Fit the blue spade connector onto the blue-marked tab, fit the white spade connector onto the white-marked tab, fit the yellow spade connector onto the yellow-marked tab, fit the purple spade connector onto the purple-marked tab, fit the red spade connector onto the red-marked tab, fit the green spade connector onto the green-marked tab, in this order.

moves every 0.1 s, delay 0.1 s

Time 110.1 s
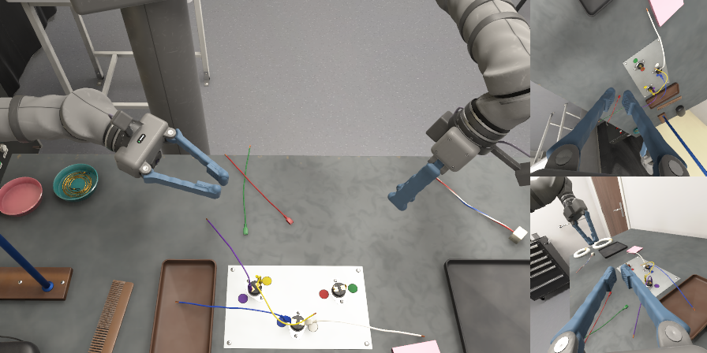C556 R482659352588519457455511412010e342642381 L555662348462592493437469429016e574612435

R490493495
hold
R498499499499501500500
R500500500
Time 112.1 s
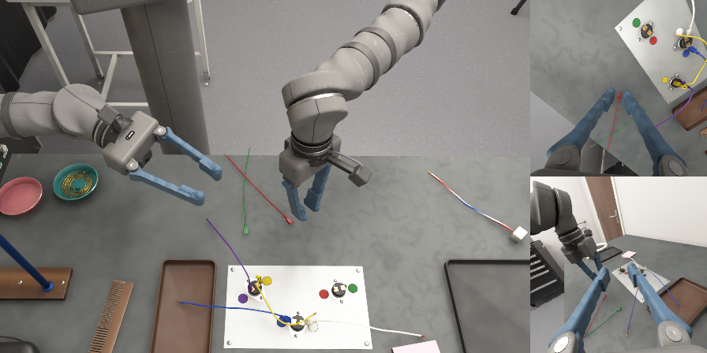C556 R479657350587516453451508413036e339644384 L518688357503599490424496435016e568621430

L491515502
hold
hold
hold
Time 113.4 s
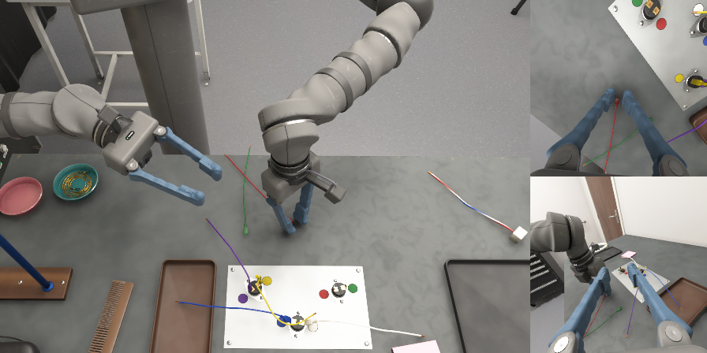C556 R479657350587516453451508413036e339644384 L515701357509599490423500437016e563628427

hold
L500504501500500500485
hold
hold
hold
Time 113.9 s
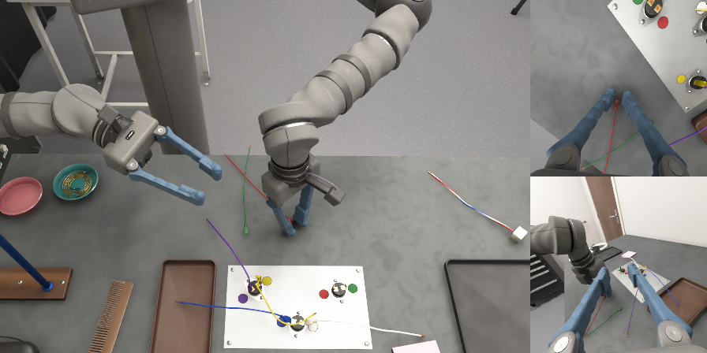C556 R479657350587516453451508413036e339644384 L515702357509599490423500437015e563629428

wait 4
L500501500
L500497500
L500487500500498502500
L501476499500497504500
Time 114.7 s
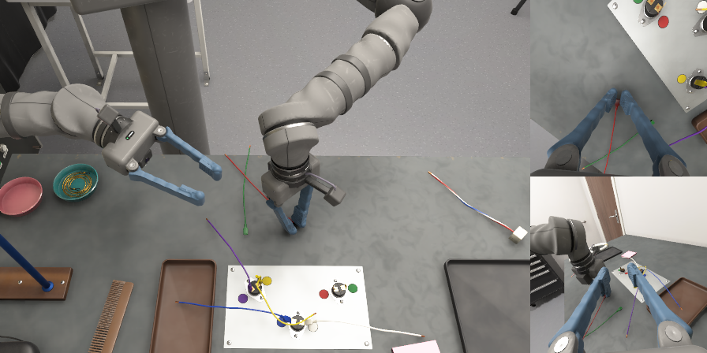C556 R479657350587516453451508413036e339644384 L515702357508599490423500437007e563629428

L502465498501494509500
L503462498502491513500
L503466497503489517500
L503473497503488519500
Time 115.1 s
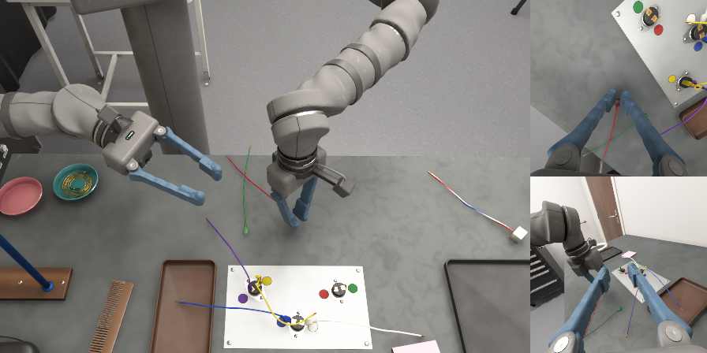C556 R479657350587516453451508413036e339644384 L515694357502600491426495433007e565625429

L503480496504487520500
L503485496504487521500
L504487496504486521500
L504487496503486521500
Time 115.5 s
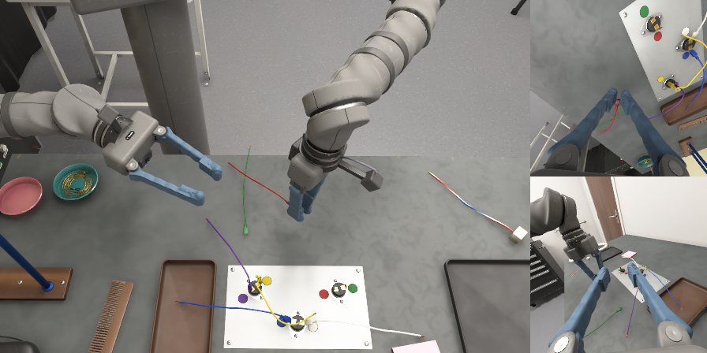C556 R479657350587516453451508413036e339644384 L516687356483598494438485423007e569623432

L504487496503486521500
L504487496503486521500
L504487495503486521500
R502500500 L504487495503486521500
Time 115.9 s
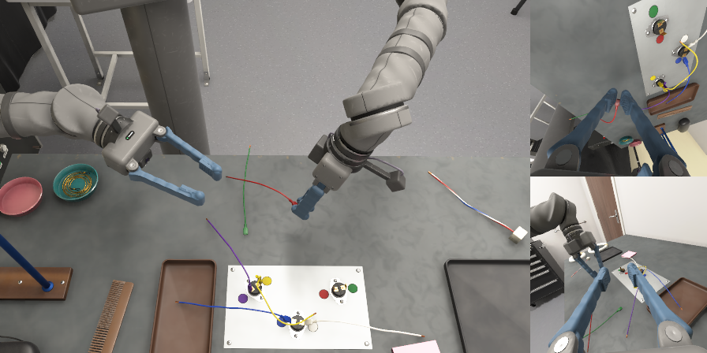C556 R479657350587516453451508413036e339644384 L517683355463593493454476415007e572624437

R509501502 L504487495503486521500
R519503504 L505487495503486522500
R536505507 L504487495503487522500
R551507510 L505487495503487521500
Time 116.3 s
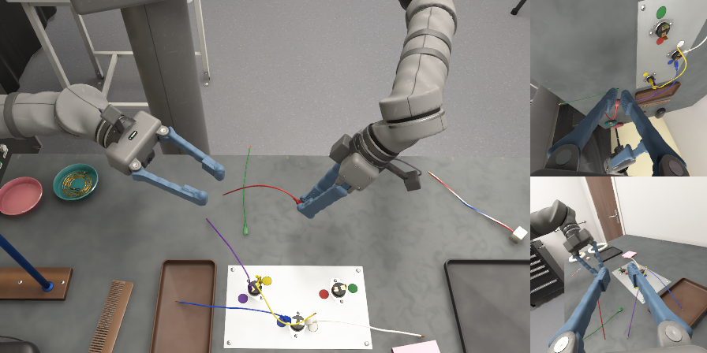C556 R481657351587516453451508413036e341645384 L518679353445583490473471408007e574626441

R562508512 L505486495503486521500
R567509513 L505486495503486521500
R564508509 L505486495503486521500
R557508505 L505487494503487520500
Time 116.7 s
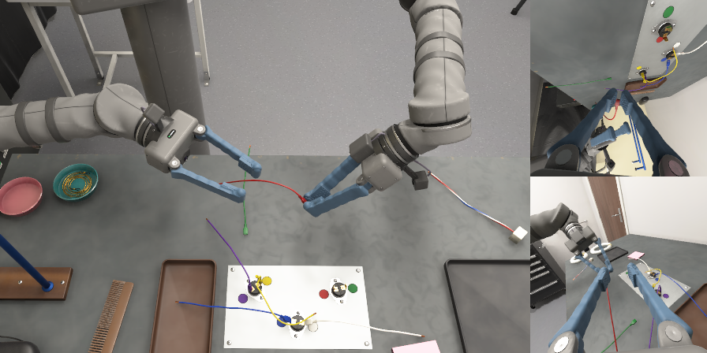C556 R497659353587516453451508413036e357652380 L520675352430569483493470405007e575629446

R543506500 L505490495502489517500
R529504497 L504492496501492513500
R516502496 L502495498501495508500
hold
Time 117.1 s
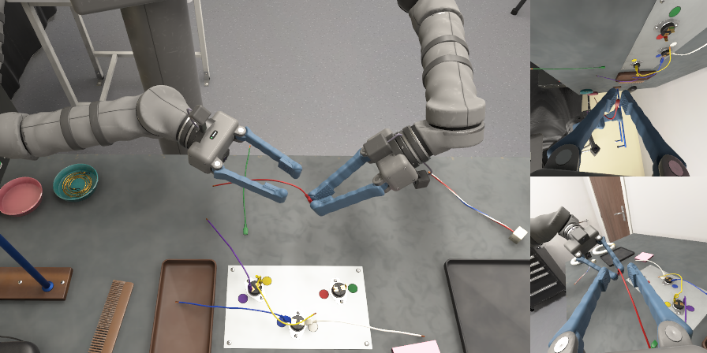C556 R512662354587516453451508413036e373655379 L521671350420555476510473404007e576632449

hold
L500500500500499501500
hold
hold
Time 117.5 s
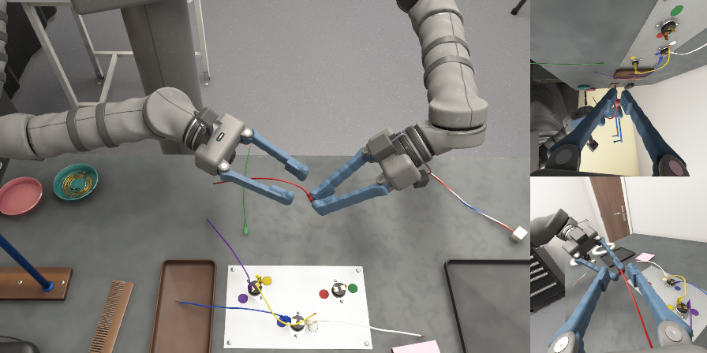C556 R514662353587516453451508413036e375655379 L522670350419553474514474404007e576633450

hold
R500500500
hold
hold
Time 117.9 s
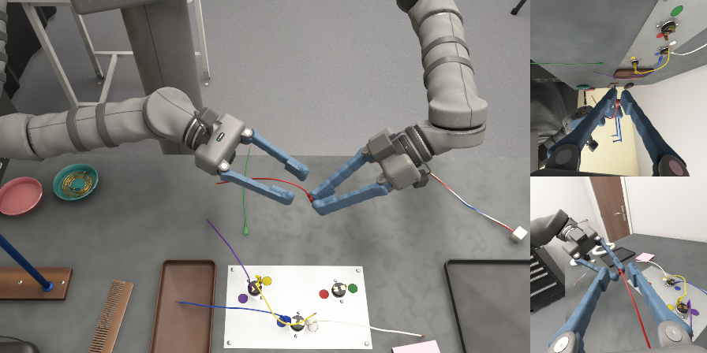C556 R514662353587516453451508413036e375655379 L522671350419552474514474404007e576633451

hold
R504501498
R508502496499499501500
R512502494
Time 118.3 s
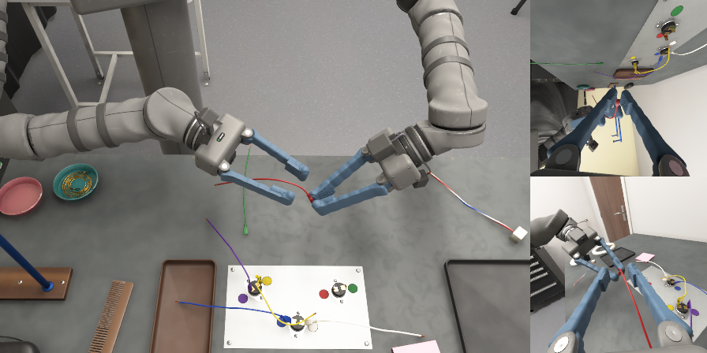C556 R515662353587516453451508413036e375655379 L522671350419552474514474404007e576633451

R514502493499499502500
R513502493
R511502494
hold
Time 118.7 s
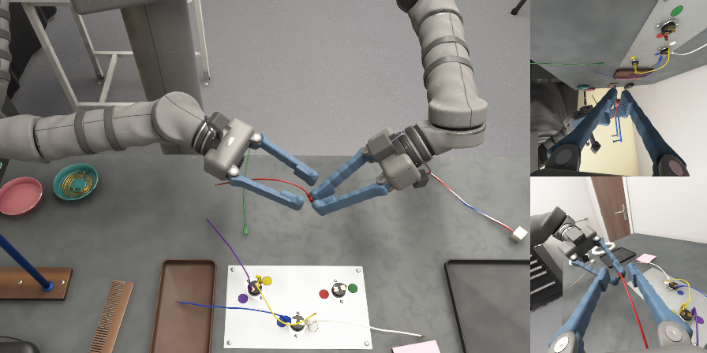C556 R519663351587517453452506413036e378654377 L522671350419552474514474404007e576633451

R504501499
hold
hold
R500501500500500500464
hold
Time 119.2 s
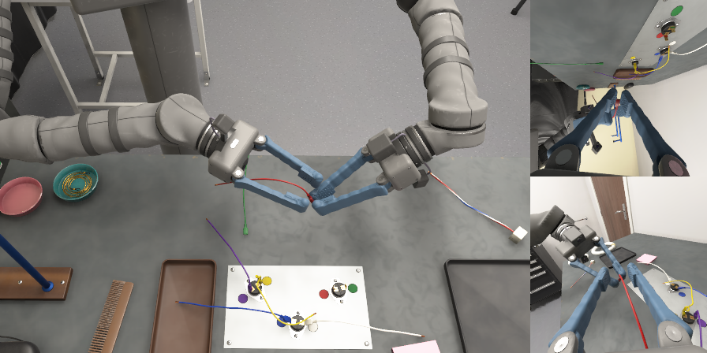C556 R520663350587517453452506413036e380653377 L522670350419552474514474404007e576633451

hold
R500500500
hold
hold
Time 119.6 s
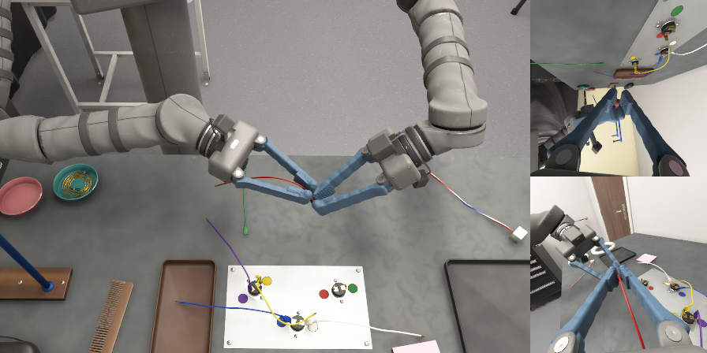C556 R520663350587517453452506413003e380654377 L522671350419552474514474404007e576633451

hold
hold
L500500500500500500510
L500499500500500500509
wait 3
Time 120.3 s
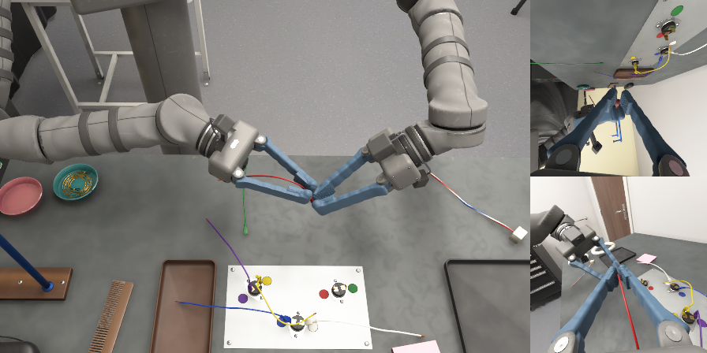C556 R520663350587517453452506413003e380654377 L522670350419552474514474404009e576633451

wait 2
L501500500
L503499501
L506497502
R501502496500500501500 L513496502
R504504491502500504500 L523496502
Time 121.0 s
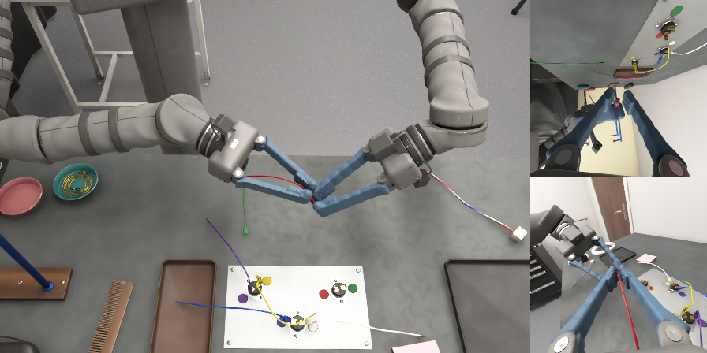C556 R520663350587517453452506413003e380654377 L522670350419552474514474404016e576633451

R510509481504500509500 L535501499
R515514470506500515500 L547508495
R519519461508501521500 L554514491
R521522455509501524500 L558518489500500499500e483507473
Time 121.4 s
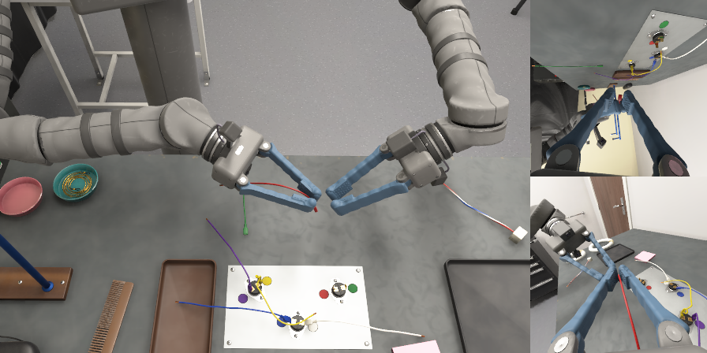C556 R522665346585524454451506413003e383648373 L531670350419552474514474404016e577632450

R521525454510501524500 L552518490e479509470
R519527455509501523500 L542516493e479509471
R516530460508501519500 L528513496e484505477
R513533466506501515500
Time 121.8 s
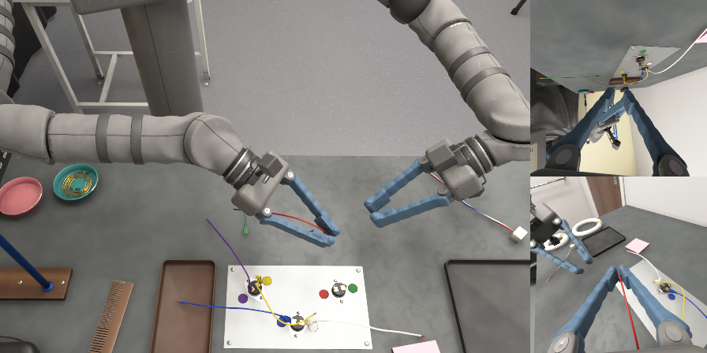C556 R529673333577548457450502413003e396629365 L547675347419552474514474404016e571634442

R510534475505501511500
R507532484
R504527492
R501521496
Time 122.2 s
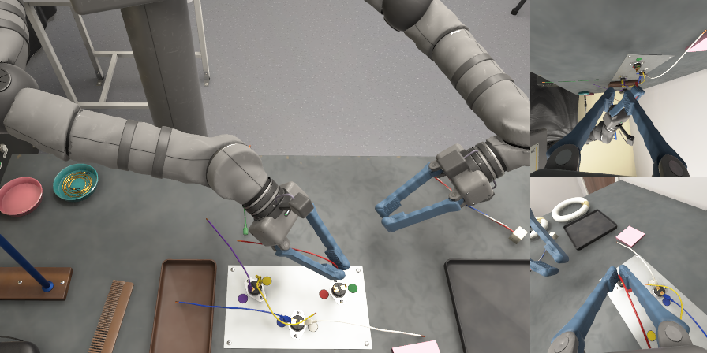C556 R532683324569560460449501414003e409621365 L551677346419553474514474404016e569635439

R500514499500500501500
hold
R500504500
hold
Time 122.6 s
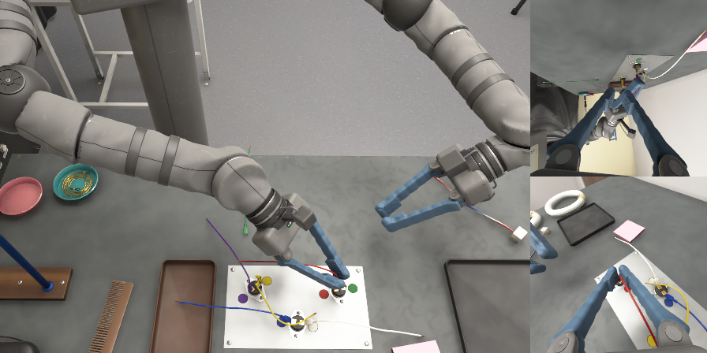C556 R533689323568561460449500414003e411623366 L551677346419553474514474404016e569635439

hold
hold
hold
hold
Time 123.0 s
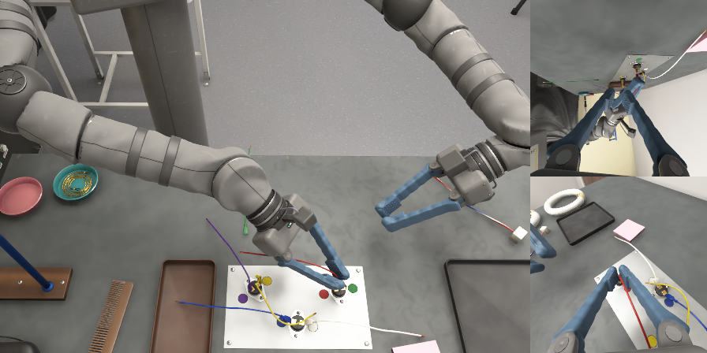C556 R533689323568562460449500414003e411623366 L551677346419553474514474404016e569635439

hold
hold
hold
R500500499501501501500
R500501498501502503500
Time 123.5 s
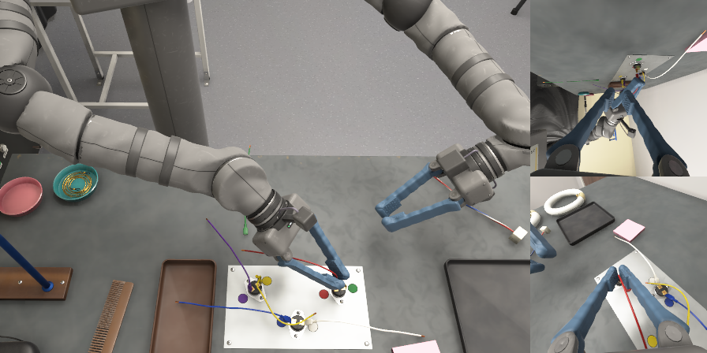C556 R533689323568562460449500414003e411623366 L551677346419553474514474404016e569635439

hold
R501502499
hold
R500502499
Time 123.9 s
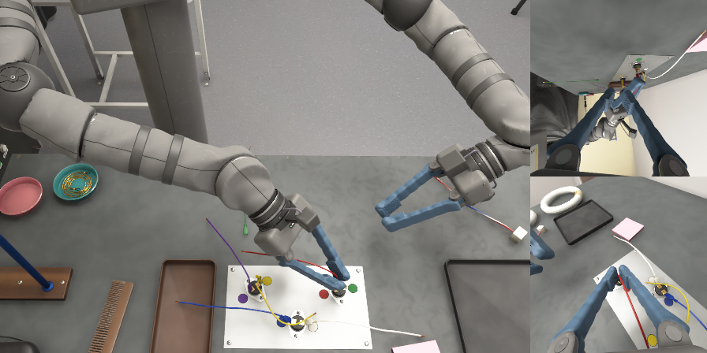C556 R533689322566564459448500415003e413622367 L551677346419553474514474404016e569635439

R500503500
R500505500
R500506500
R499507500
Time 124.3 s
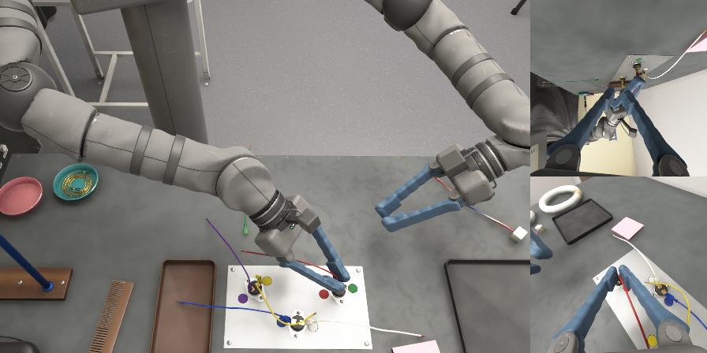C556 R533690322565564459448499415003e413623367 L551677346419553474514474404016e569635439

R499510501
R498513501
R498515501
R498518501
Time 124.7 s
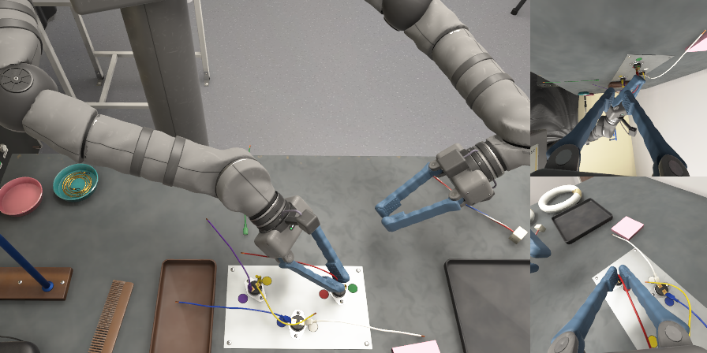C556 R533691322566563459448499415003e413623367 L551677346419553474514474404016e569635439

L501501499
R498518501
hold
hold
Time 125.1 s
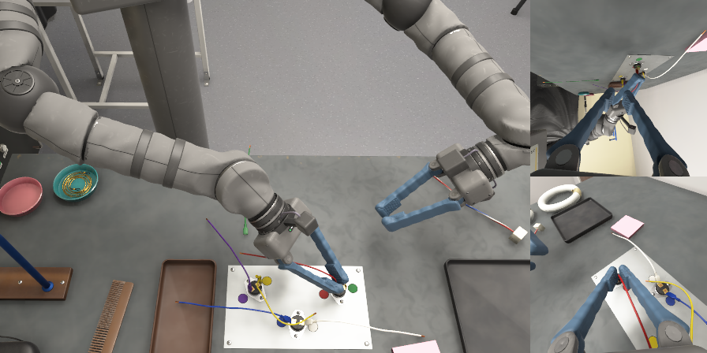C556 R533692322566563459448499415003e413625367 L551677346419553474514474404016e569635439

hold
hold
R498514501
hold
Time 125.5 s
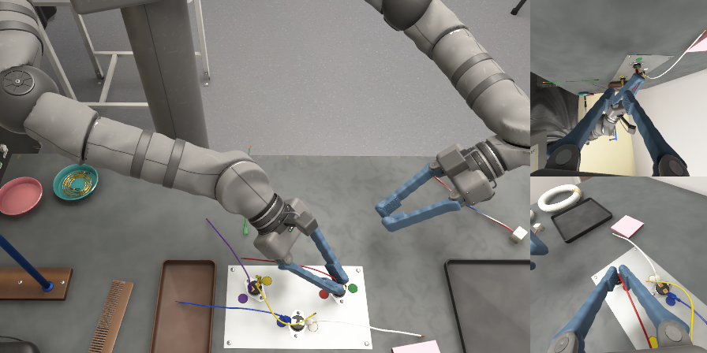C556 R533692322566563459448499415003e413625367 L551677346419553474514474404016e569635439

R499510501
R500505501
R500502500
R501500500
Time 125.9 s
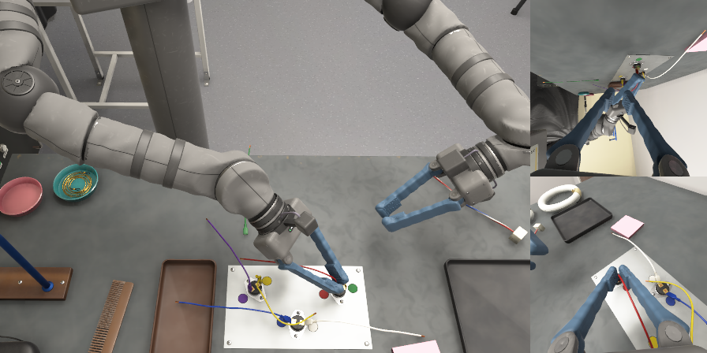C556 R533692322566563459448499415003e413625367 L551677346419553474514474404016e569635439

R501498500
hold
hold
hold
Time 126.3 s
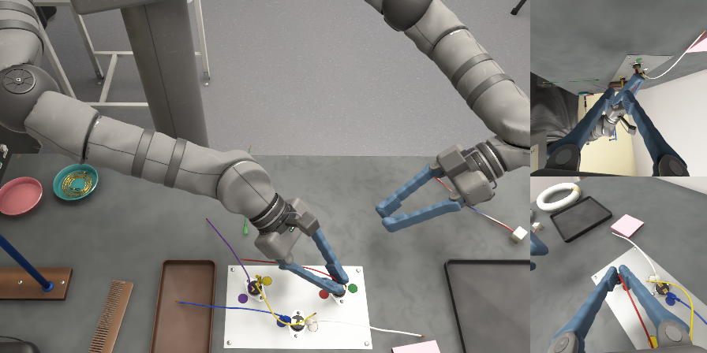C556 R533692322565564459447499415003e413624367 L551677346419553474514474404016e569635439

hold
hold
R500497500500500500510
R500497500500500500509
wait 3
R499502500
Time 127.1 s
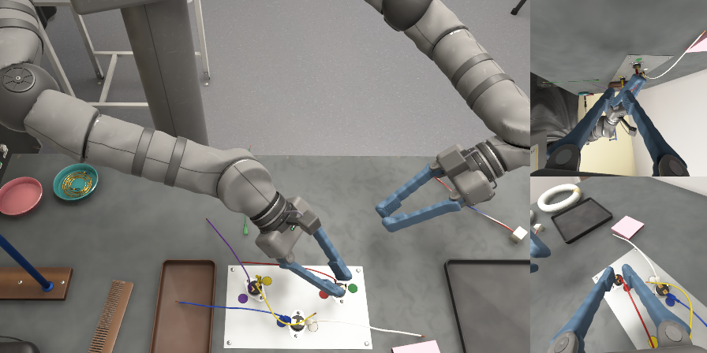C556 R533691322565564459448499415015e413623367 L551677346419553474514474404016e569635439

R498500501
R496497503
R491491505
R486482508
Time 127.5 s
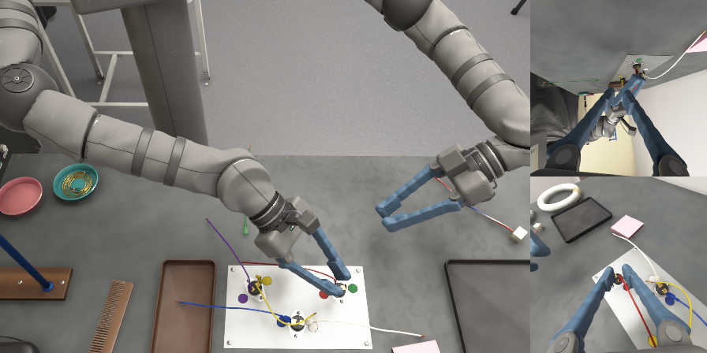C556 R533691322565564459447499415015e413623367 L551677346419553474514474404016e569635439

R483476510
R483473510e474489490
R486477509
hold
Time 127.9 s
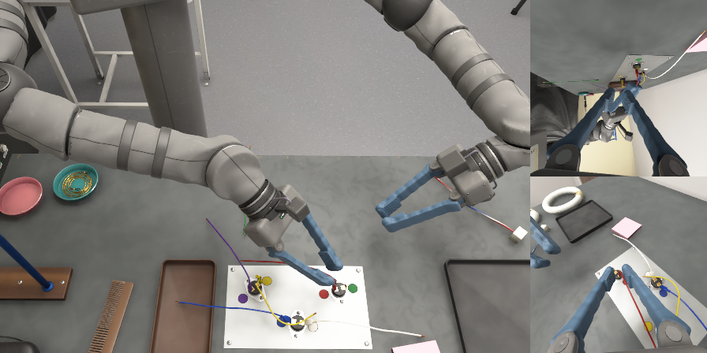C556 R528685325565564459447499415015e406620364 L551677346419553474514474404016e569635439

R496493503
hold
hold
hold
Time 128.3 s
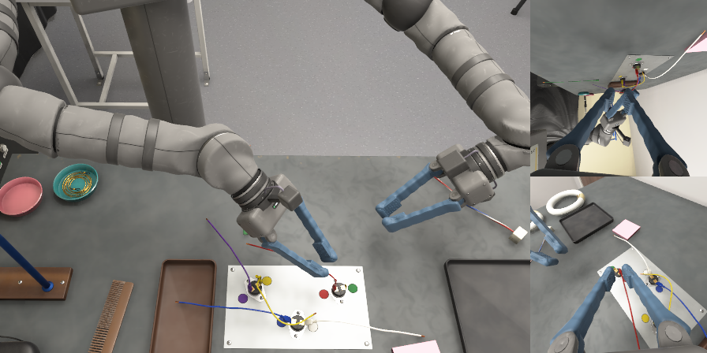C556 R526682326565564459447499415015e403619363 L551677346419553474514474404016e569635439

hold
hold
hold
hold
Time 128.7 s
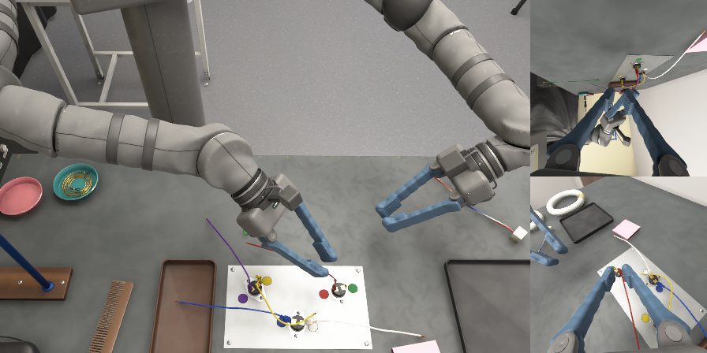C556 R526682326565564459447499415015e403619363 L551677346419553474514474404016e569635439

hold
hold
R497498502502502501503 L500499502501499497520
R492495504504505502500 L500497505502497494500
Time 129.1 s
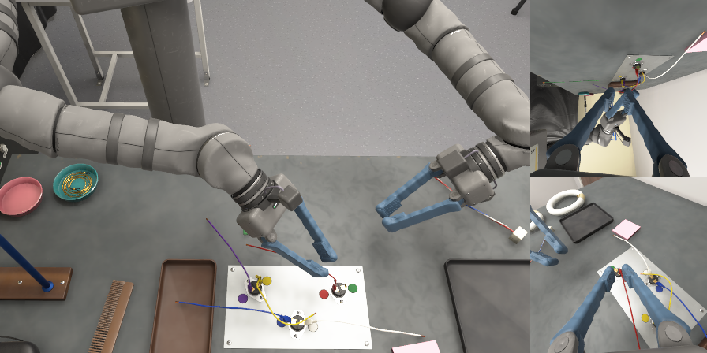C556 R526682326565564459447499415015e403619363 L551677346419553474514474404016e569635439

R485490508508510505500 L501494510503495488500
R479486510511515507500 L501491514503492484500
R476484513513518508500 L500490517504491480500
R473483515515520509500 L500489518504490478500
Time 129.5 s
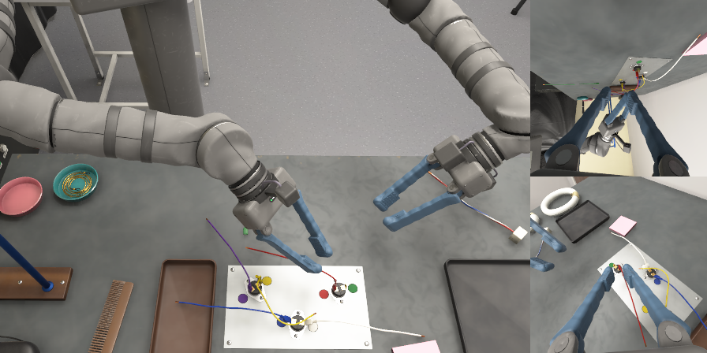C556 R523679328560569458441503419018e402616362 L552675348426561472515475404036e573634446

R472483515515521510500 L499488519504490477500
R472484516515521510500 L500488519504489477500
R473490517515521511500 L500487520504489477500
R473497518516521511500 L500487520505489477500
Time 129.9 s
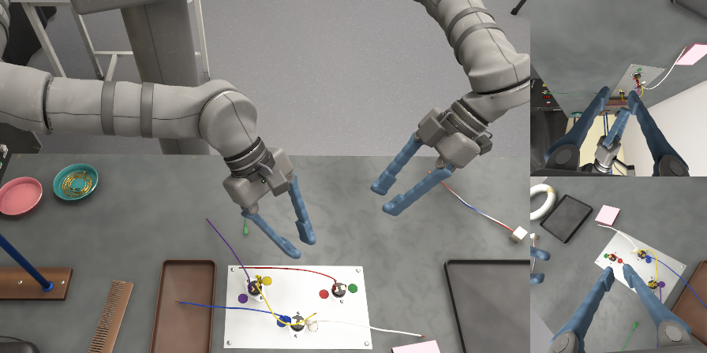C556 R514674333545580459425508435018e403608361 L552672354446578468520475405036e581630458

R473506520516521511500 L500487519505490477500
R474513522516521510500 L501486519505490477500
R474517522515521510500 L501487519505490477500
R475518522515521510500 L501486520505489477500
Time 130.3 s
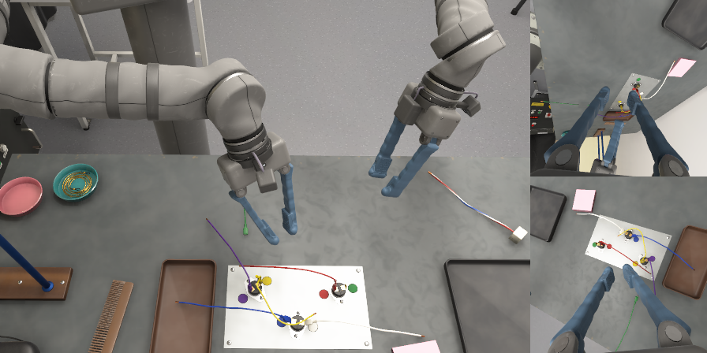C556 R506675338528590465412509454018e406603362 L552668360471590467524474407036e584623463

R475520522515521510500 L501486520505489477500
R475523522514520510500 L502486520505489477500
R476530520513518509500 L502485520505489477500
R477535519511515508500 L501485519505489477500
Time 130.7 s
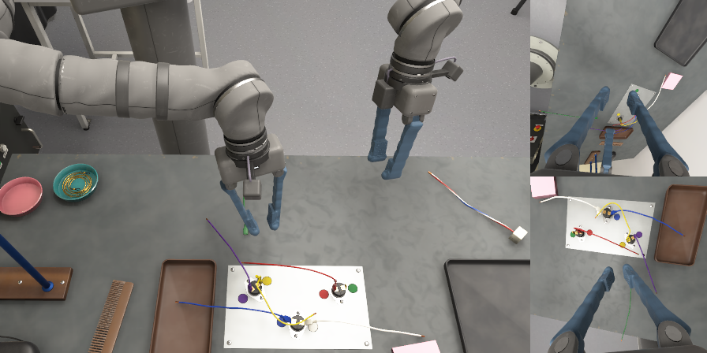C556 R499681345512596475403506476018e409602362 L552664366497595470528472408036e585618462

R481535516509511506500 L501485520505489476500
R485529512506508504500 L501485519505490477500
R491519507504505502500 L501489514504493483500
hold
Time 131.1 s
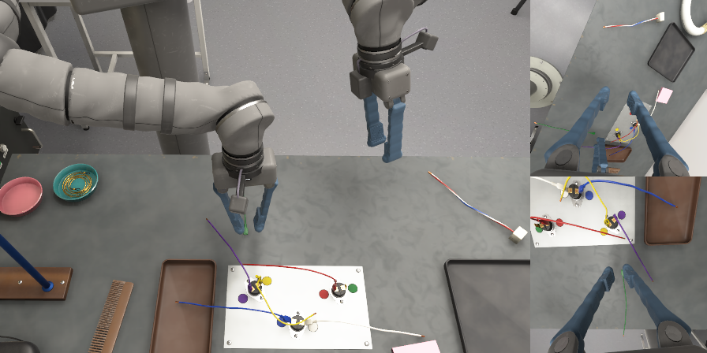C556 R493691350502599484401501490018e410606363 L552660372524594475532468411036e584612456

L501497503
hold
hold
hold
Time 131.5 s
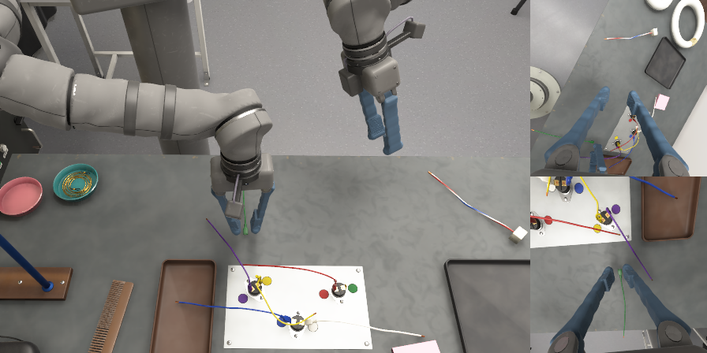C556 R492693351501599486400500492018e410607363 L553658374533592478532467411036e584610453

R500504499500501500500 L500497504501498495500
R500509499 L500494508502495490500
R500516498500502500500 L500491512503494486500
R499520498500503500500 L500490513503493485500
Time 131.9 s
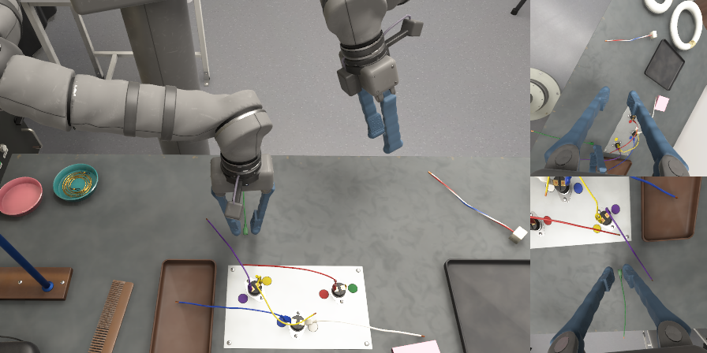C556 R492694351501599486400500493018e410608363 L553657375536591479532467411036e583608451

R499521498 L501492510502495489500
R500518499
R500514499
R500511500
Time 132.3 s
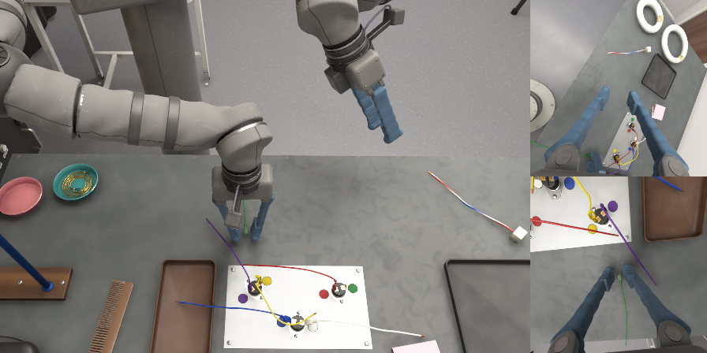C556 R491700351501599486400500495018e411612364 L553655378549586484533465412036e582603447

hold
hold
R500503500500500500497
R500503500500500500491
R500503500500500500491
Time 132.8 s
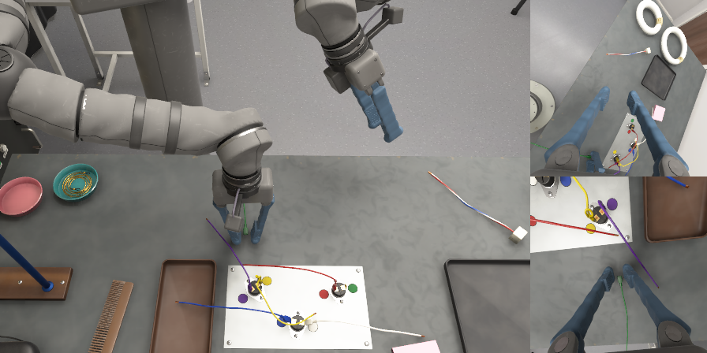C556 R491702351501599486400500495018e411613364 L553654379549586484533465412036e582602446

R500503500500500500491
R500502500499500500492
hold
hold
